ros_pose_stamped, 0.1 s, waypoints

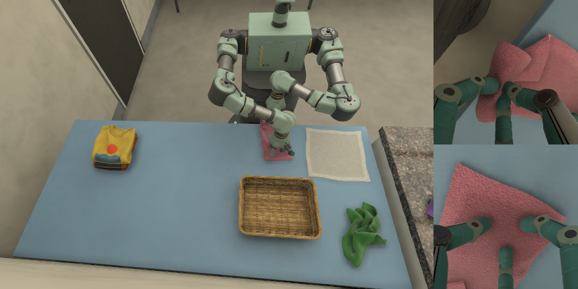R 475 19 823, 0 0 -100, 0 -100 0, 38, tips 0 -27 146, 23 14 147, -24 14 147. L 311 7 850, 17 0 -99, 38 92 6, 1, tips 0 3 146, 14 -9 143, -4 -6 148. Base. Camera 1026 -159 1835, -49 -10 -87, -8 99 -7
right_pose: {position: {x: 0.4749, y: 0.0186, z: 0.8231}, orientation: {x: 1.000, y: 0.000, z: 0.000, w: 0.001}}
right_gripper: {position: 0.0384}
right_thumb: {thumb_x: 0.0000, thumb_y: -0.0270, thumb_z: 0.1465}
right_index: {index_x: 0.0234, index_y: 0.0136, index_z: 0.1466}
right_middle: {middle_x: -0.0237, middle_y: 0.0138, middle_z: 0.1466}
left_pose: {position: {x: 0.3106, y: 0.0073, z: 0.8503}, orientation: {x: 0.197, y: 0.977, z: 0.016, w: 0.084}}
left_gripper: {position: 0.0012}
left_thumb: {thumb_x: 0.0000, thumb_y: 0.0025, thumb_z: 0.1460}
left_index: {index_x: 0.0137, index_y: -0.0090, index_z: 0.1434}
left_middle: {middle_x: -0.0038, middle_y: -0.0058, middle_z: 0.1476}
base: {forward: 0.0000, left: 0.0000, turn_left: 0.000}

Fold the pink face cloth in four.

right_pose: {position: {x: 0.4749, y: 0.0186, z: 0.8211}, orientation: {x: 1.000, y: 0.001, z: 0.000, w: 0.002}}
right_gripper: {position: 0.0380}
right_thumb: {thumb_x: 0.0000, thumb_y: -0.0272, thumb_z: 0.1464}
right_index: {index_x: 0.0239, index_y: 0.0139, index_z: 0.1468}
right_middle: {middle_x: -0.0226, middle_y: 0.0128, middle_z: 0.1466}
left_pose: {position: {x: 0.3104, y: 0.0073, z: 0.8503}, orientation: {x: 0.197, y: 0.977, z: 0.016, w: 0.085}}
left_gripper: {position: 0.0420}
left_thumb: {thumb_x: 0.0000, thumb_y: -0.0279, thumb_z: 0.1221}
left_index: {index_x: -0.0172, index_y: 0.0098, index_z: 0.1184}
left_middle: {middle_x: 0.0335, middle_y: 0.0194, middle_z: 0.1067}
base: {forward: 0.0004, left: 0.0000, turn_left: 0.000}
